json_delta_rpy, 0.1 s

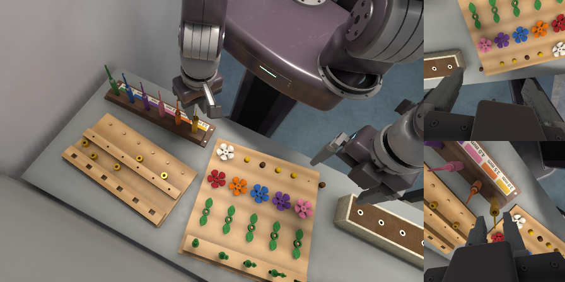R 268 -13 155, 0 -1 -100, -97 24 0, 28. L 208 313 246, 0 0 -100, 0 -100 0, 94. Base. Camera 499 199 663, -36 -23 -91, -70 71 10

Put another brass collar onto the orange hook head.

{"right": {"position": {"x": 15.9, "y": -5.5, "z": 10.4}, "rotation": {"roll": 0.5, "pitch": 0.1, "yaw": 8.6}}, "left": {"position": {"x": -0.8, "y": -0.2, "z": 0.2}}}
